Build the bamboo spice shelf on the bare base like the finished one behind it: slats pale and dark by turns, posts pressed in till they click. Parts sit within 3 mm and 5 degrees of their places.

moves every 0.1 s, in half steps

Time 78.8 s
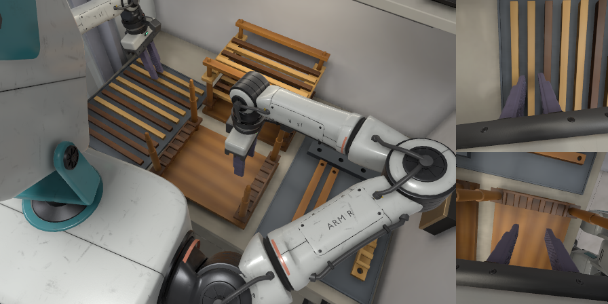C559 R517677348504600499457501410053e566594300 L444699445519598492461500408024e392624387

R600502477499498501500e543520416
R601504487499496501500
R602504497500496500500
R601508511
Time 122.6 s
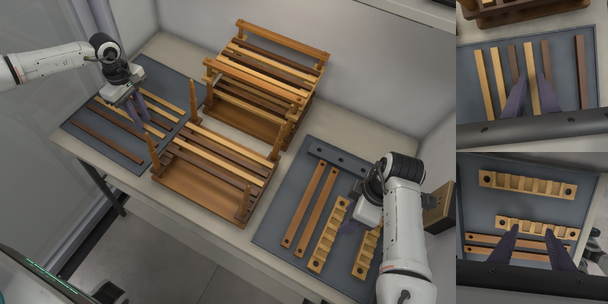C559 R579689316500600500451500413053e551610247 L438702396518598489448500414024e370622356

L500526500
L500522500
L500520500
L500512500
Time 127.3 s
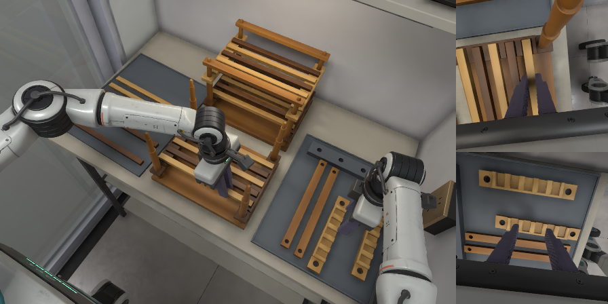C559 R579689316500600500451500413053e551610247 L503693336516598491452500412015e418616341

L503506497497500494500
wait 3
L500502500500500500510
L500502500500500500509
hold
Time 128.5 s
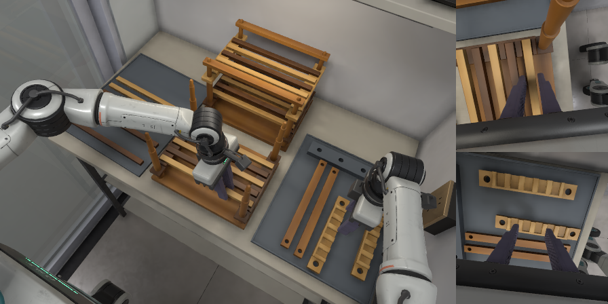C559 R579689316500600500451500413053e551610247 L503694336518598490452500412024e417617342

R517508495497500494500 L493478498
R536516489493500490500 L482458492501502501500
R552526483491500484500 L450464480503506506500
R563532481488500478500 L417482467504512507500
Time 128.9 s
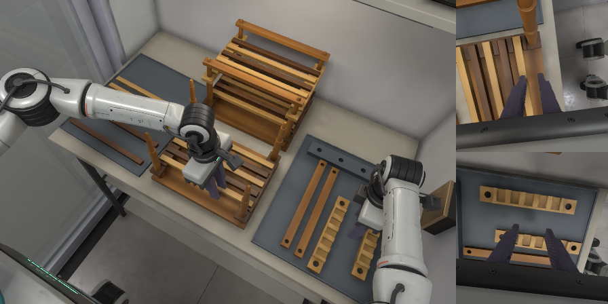C559 R588693313510599494451500413053e550612250 L496688333516598491449500414024e413612344

R568528482488498478500 L399492462505516509500e433466530
R563520486490498480500 L393498459504518510500e436470525
R547516490492500485500 L393504459504516510500e442476520
R527514494495500491500 L393508459507516510500e444476515
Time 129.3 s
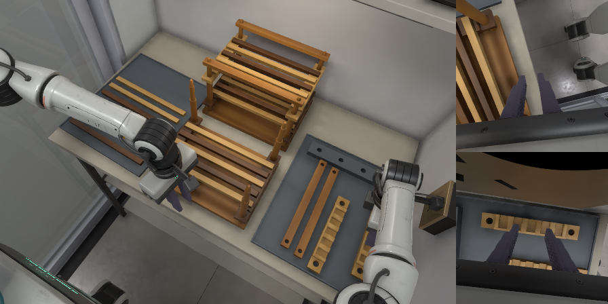C559 R600698311522597487452499412053e548616256 L473688324509599494439501421024e398606350

R511508498 L395506457507518510500
L396506456505518512500
L402506459505516509500
L408506464505514509500
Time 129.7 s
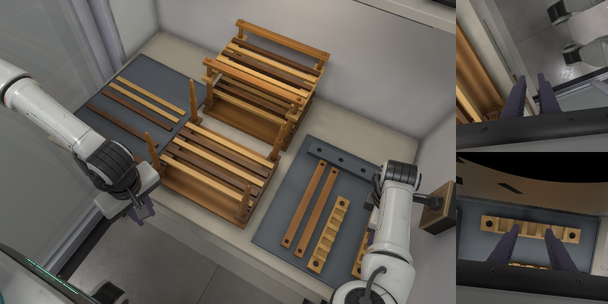C559 R600699310523596487452499412053e547616257 L451689315503600499429501429024e387601352

L429504472504510507500
L454502482503506506500
L479500492
hold
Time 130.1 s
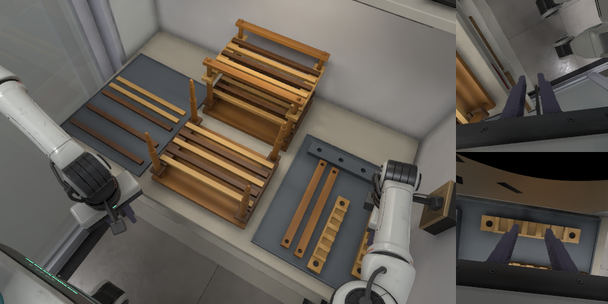C559 R600699310523596487452499412053e547616257 L442689311500600500427500432024e383600353

hold
hold
R503516497
R504532496501502499500
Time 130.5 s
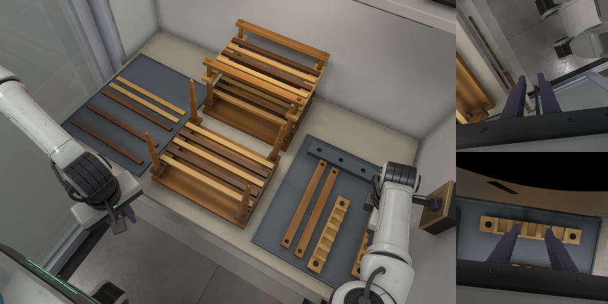C559 R601701310523596487452500412053e547617257 L442689311500600500427500432024e384600353

R504534496 L500502500
R504524496
R504512499
R500506500
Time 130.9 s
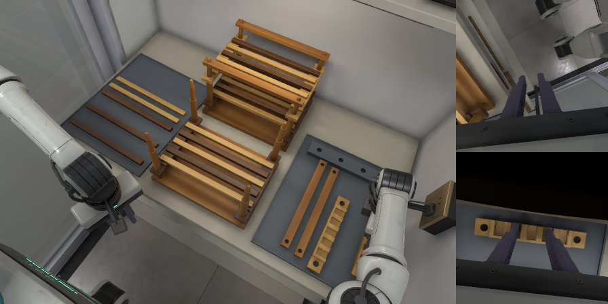C559 R602705310523596487451500413053e547620257 L442689311500600500427500432024e384600353

R500502500
R500502500501500501460
R500502500501500501460
R500502500500500500460
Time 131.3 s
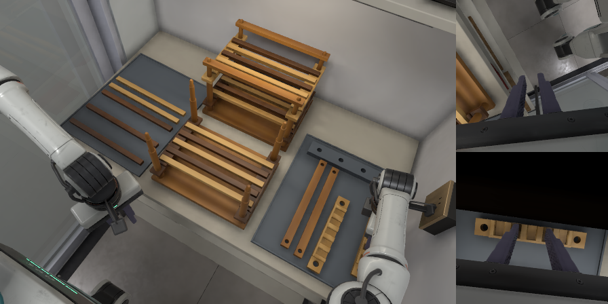C559 R602705310523597488451500413053e547620257 L442689311500600500427500432024e384600353

hold
hold
R500502500500500500490
R500502500500500500490
R500502500500500500490
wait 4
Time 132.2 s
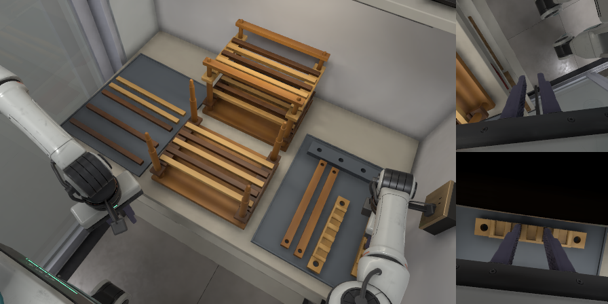C559 R602705309523597487451500413046e547620257 L442689311500600500427500432024e384600353

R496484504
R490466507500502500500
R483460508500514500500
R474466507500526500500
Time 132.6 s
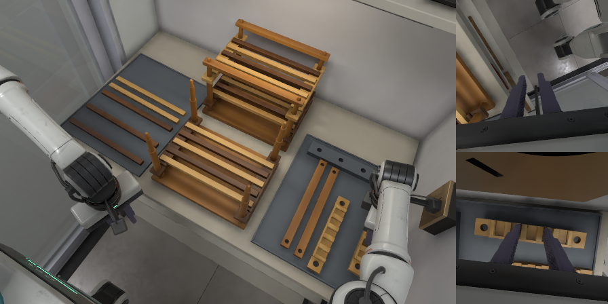C559 R599699311522597486445500416046e547617257 L442689311500600500427500432024e384600353

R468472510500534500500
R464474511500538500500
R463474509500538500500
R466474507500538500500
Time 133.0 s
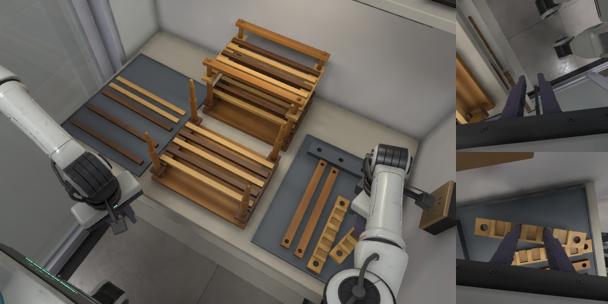C559 R591693313518596480424501435047e545614260 L442689311500600500427500432024e384600353

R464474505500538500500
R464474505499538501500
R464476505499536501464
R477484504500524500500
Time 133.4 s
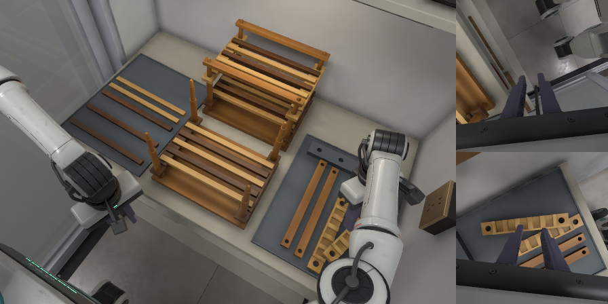C559 R583687314511596476409500459036e543612263 L442689311500600500427500432024e384600353

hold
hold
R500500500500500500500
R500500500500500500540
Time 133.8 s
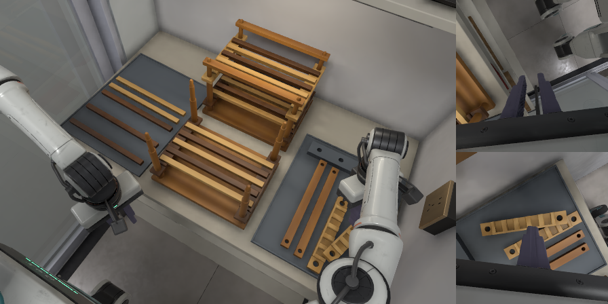C559 R583687314511596476408501460000e543612263 L442689311500600500427500432024e384600353

R502490493501500501540
R505476482503500503540
R507472475503500503540
R506478473503500503540
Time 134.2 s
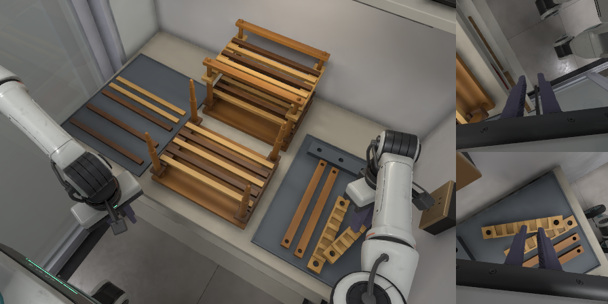C559 R584682310509597478408500460032e545609258 L442689311500600500427500432024e384600353

R504488483501500501532
R502496493
hold
hold
B500500502
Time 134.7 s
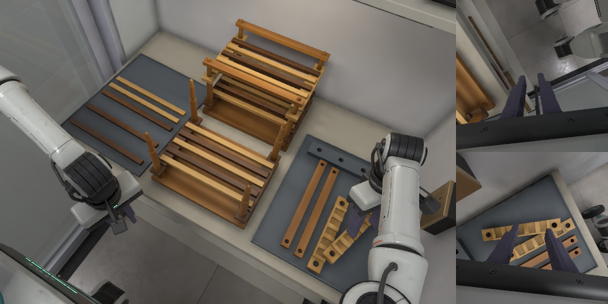C559 R584681308509597478408500460053e547607255 L442689311500600500427500432024e384600353

B499500511
R500500500 B498500528
R499500501 B498500545
R497498503 B497500556
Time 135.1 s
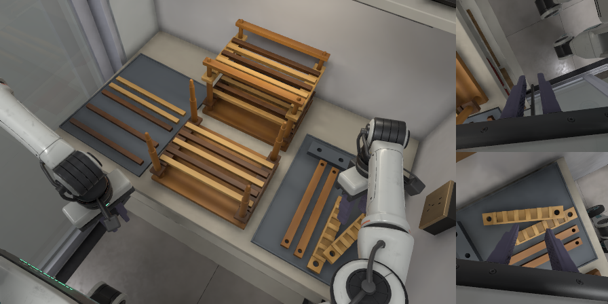C559 R578682321510597479412499453053e545608265 L436689312500600500432500426024e375600349

R498500504 L499500501 B497500560
B497500558
B497500550
B498500536
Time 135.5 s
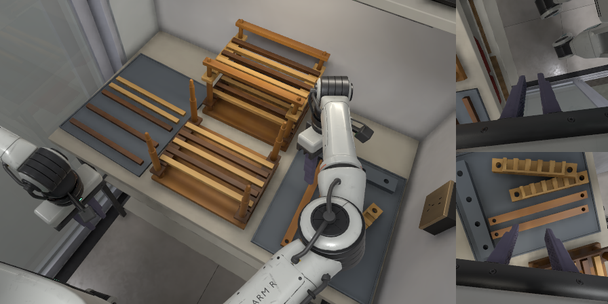C559 R562682344514597481420499440053e537608286 L424689313500600500445500417024e355600338

R501500499 B499500518
R503500497
hold
R501500499 L501500499
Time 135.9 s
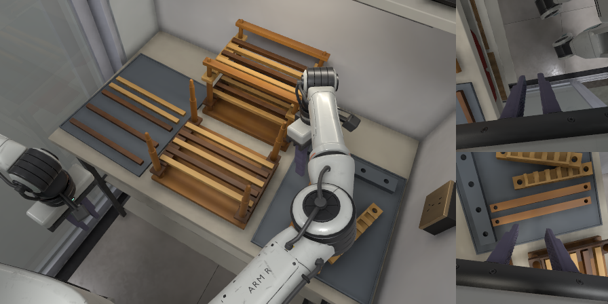C559 R557681350515597481423500436053e536608289 L420689313500600500449500414024e352600336

hold
hold
R511496482501500501500
R523494460503500506500
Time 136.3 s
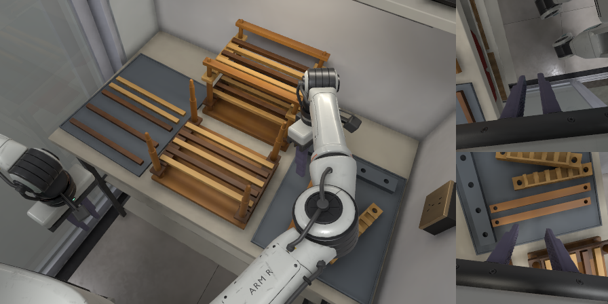C559 R558681348515597482423500436053e538607287 L420689313500600500449500414024e352600336

R540500440504500507500
R550508430504500510500
R558516427504500510500
R565518428504500510500
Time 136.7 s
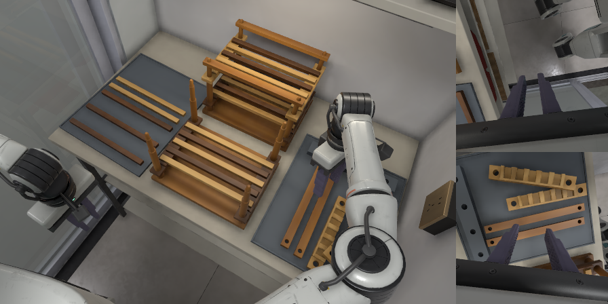C559 R567682336509598485423497436053e549607271 L420689313500600500449500414024e352600336

R566522430505500512500
R566526433505500512500
R563526438505500509500
R558526448504500507500
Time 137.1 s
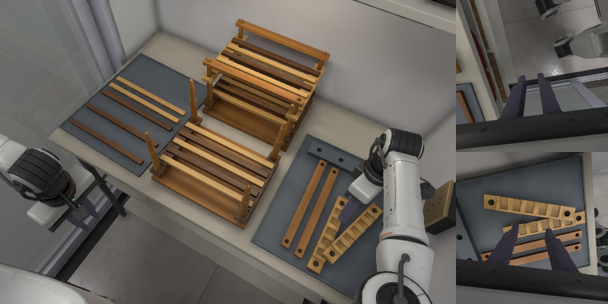C559 R582687321501599489424493436053e554612258 L420689313500600500449500414024e352600336

R542524463
R527518479
R513510491
hold
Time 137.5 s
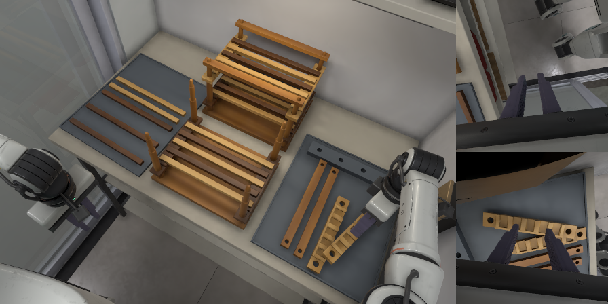C559 R590692314498599490424492435053e555614255 L420689313500600500449500414024e352600336

hold
hold
R500518500
R500536497
